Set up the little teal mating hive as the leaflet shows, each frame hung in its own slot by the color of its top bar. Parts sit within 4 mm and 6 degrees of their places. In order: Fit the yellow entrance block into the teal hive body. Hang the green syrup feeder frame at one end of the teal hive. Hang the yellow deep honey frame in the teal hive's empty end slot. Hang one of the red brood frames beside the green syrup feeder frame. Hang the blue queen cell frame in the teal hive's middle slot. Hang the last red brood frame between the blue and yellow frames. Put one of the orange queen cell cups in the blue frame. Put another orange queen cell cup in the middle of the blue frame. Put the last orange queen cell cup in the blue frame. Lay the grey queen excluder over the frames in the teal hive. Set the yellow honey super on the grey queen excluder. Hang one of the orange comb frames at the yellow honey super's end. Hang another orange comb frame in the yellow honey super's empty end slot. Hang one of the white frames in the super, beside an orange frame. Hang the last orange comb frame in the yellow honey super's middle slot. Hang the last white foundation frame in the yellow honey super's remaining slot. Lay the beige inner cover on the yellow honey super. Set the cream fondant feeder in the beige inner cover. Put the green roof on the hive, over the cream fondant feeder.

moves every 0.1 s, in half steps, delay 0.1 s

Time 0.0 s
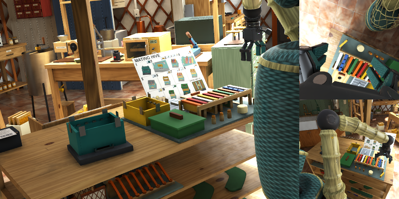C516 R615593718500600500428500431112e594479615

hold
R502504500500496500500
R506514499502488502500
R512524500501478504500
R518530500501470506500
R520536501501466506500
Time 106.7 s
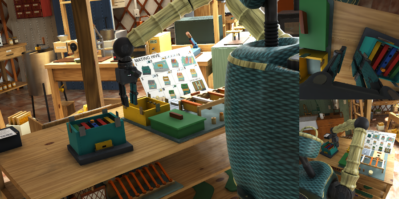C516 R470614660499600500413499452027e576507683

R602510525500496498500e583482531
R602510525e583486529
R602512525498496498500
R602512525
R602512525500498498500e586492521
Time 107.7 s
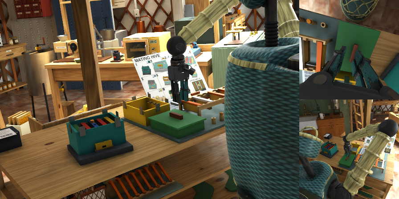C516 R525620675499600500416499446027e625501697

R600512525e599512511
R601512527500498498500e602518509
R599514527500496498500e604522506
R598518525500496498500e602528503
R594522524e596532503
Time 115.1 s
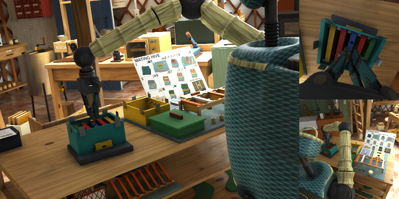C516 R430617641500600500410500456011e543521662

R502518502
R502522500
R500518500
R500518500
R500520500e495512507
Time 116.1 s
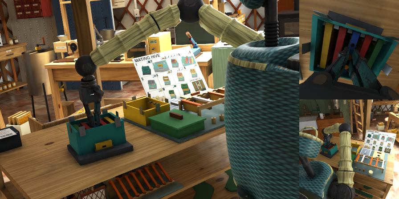C516 R430626641500600500410500456011e540525664

hold
R500502500500500500510
hold
hold
hold
R500496500
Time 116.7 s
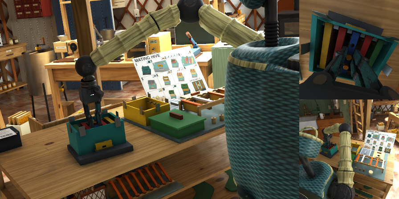C516 R430626641500600500410500456021e540525664

R500480500
R504462503
R521446507
R545444514500498500506e547458522
R573458526e567452539
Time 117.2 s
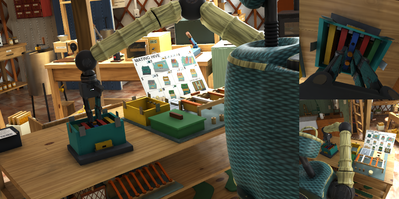C516 R432619642500600500410500456021e544521663

R597480533498498500500e581452545
R606494536498496500500e585456545
R606498536500496498500e585462545
R604502536e583466543
R604504536500498498500e586470539
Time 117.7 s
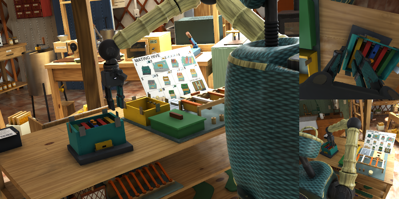C516 R456613651499600500412499453027e565508675

R606506536500496498500e588474538
R606506536498496498500e588478536
R606508536e588480534
R604510536500498498500e589484532
R604512536500496498500e589490530
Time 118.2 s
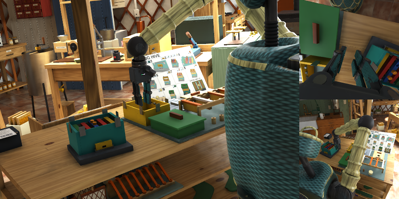C516 R485615661499600500413499451027e589501685

R604512536500496498500e591492528
R606512536e593494526
R604512536500496498500e596498525
R604512536e596502523
R604512536500498498500e598504519
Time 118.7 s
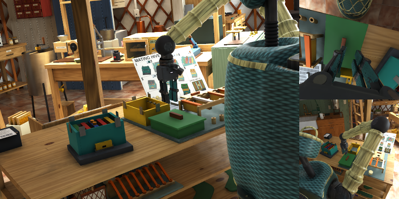C516 R513618671499600500415499448027e615499693

R604512536500496498500e601508517
R604512536e603514514
R604512536500498498500e607518512
R602512536500496498500e610522508
R602512536500496498500e612526505
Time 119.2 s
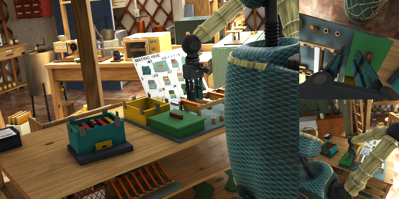C516 R542622681499600500416499446027e644502698

R604512536e615532501
R604514536500498498500e615538499
R598520535500496498500e609544496
R581532529e585544499
R562540522503498496500e556538503
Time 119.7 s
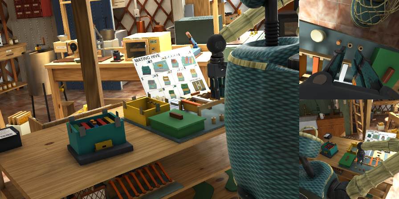C516 R570626691499600500418499443027e677512698

R535538513
R515532506
R504518503
hold
R500498500500500500500
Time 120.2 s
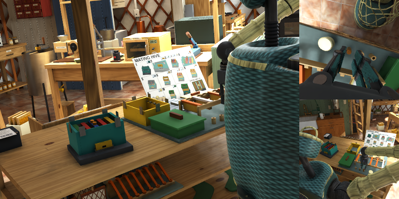C516 R579634694500600500419500442027e684518700

hold
hold
hold
hold
hold
R498518500
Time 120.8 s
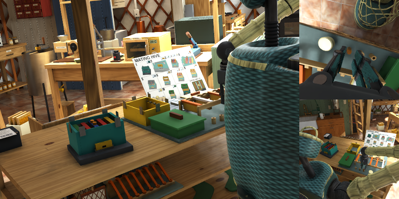C516 R579634694500600500419500442027e684518700

R498536500
R498538500e484510516
R500530498e488510515
R500524498e490508513
R500520498
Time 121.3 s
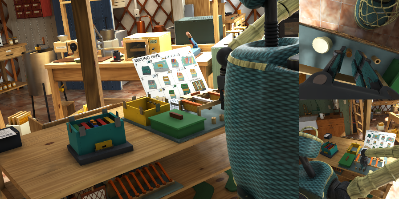C516 R579642694500600500419500442027e680520703

hold
R500502500
hold
R500500500500500500480
hold
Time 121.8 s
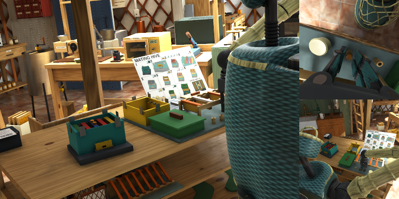C516 R579644694500600500419500442027e679521704

hold
hold
hold
hold
R498476498
R498448498
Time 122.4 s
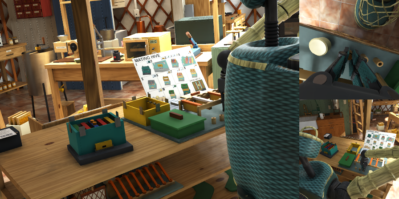C516 R579644694500600500419500442011e679521704

R494422497e530480470
R485408494e524476469
R460412485500502500500e487462474
R435428473e446450483
R414452464500502498500e412446494
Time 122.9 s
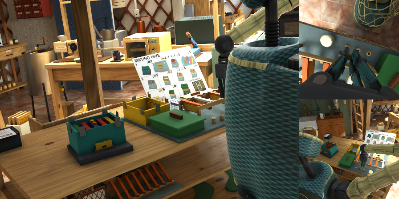C516 R575624693499600501418500443011e683514697

R404472461500504500500e393450500
R400484461e387458499
R398486460498502502500e387466497
R399488458498504502500e390472496
R399488458e392476492
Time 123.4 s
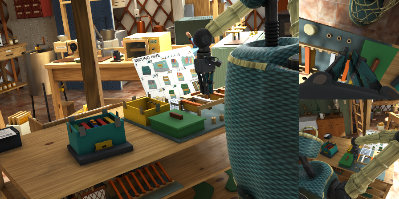C516 R550616682501600501417501444011e655501695

R397490458500502502500e393480488
R397490458500504502500e395486486
R399490458500504502500e399490483
R399490458500504502500e402492481
R399490458e402496479
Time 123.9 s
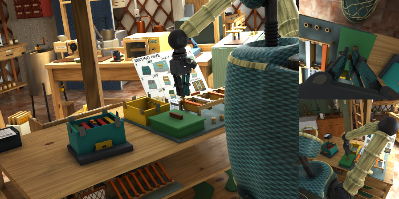C516 R523613671501600501415501447011e625495691

R396488460500502502500e406500478
R397488458500504502500e408504476
R399490458500504502500
R399490458
R399492458500504502500e413514470
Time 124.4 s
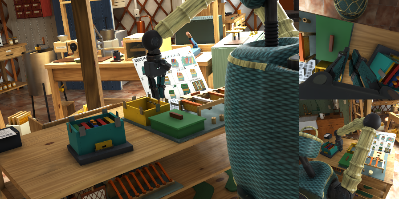C516 R496610660501600501413501450011e599495683

R399492458e413518472
R398494460500504502500e413520468
R399494458e414522463
R399498458500502502500e416528461
R399498458500502502500e416530461
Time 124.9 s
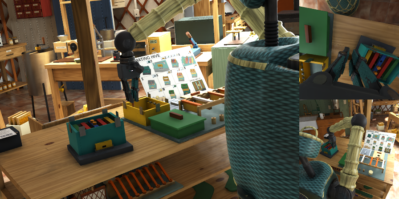C516 R469607649501600501412501453011e575500674

R399500458500504502500e417534459
R399506458e417538457
R404514461500502502500e421544457
R422528468500502502500e432544465
R443540476e447540477
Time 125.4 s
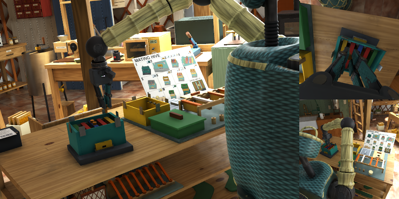C516 R442608637501600500411501455011e552510662

R467538488e467528488
R486532496e484516496
R498518500e494506501
Re500502502
hold
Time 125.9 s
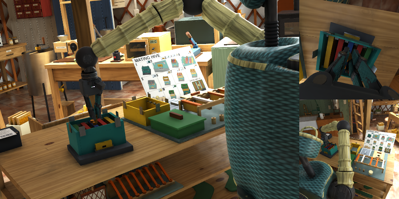C516 R433616634500600500411500455011e544517659

hold
R500500500500502500500
hold
hold
R500510500
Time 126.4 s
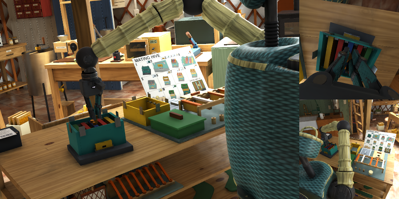C516 R433617634500600500410500456011e544517659

R500518500
R500522500
R500518500
R500520500
R500522500
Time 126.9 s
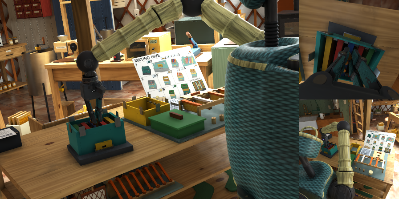C516 R433621634500600500410500456011e543518659

R500524500e493510505
R500520500e495510505
R502512500e497506504
hold
hold
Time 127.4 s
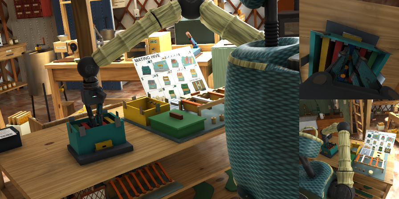C516 R434626634500600500410500456011e541520660

hold
R500500500500502500510
hold
hold
hold
R500490500
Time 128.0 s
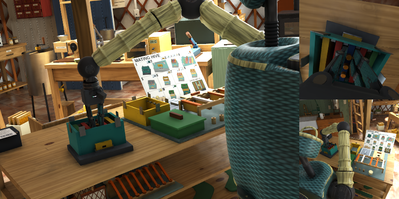C516 R434626634500600500410500457021e541520660

R500474500
R505456507
R516444520500498500500
R533450543500498500515e542474530
R550468565500498500500e554478549
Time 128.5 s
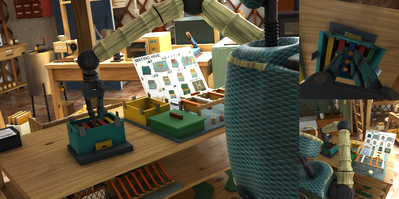C516 R435618636500600500410500456021e545516660

R560486581500496500500e559480556
R561494585e561484556
R562500583500496498500e559488554
R564502583500496498500e560492552
R563502585e562494550
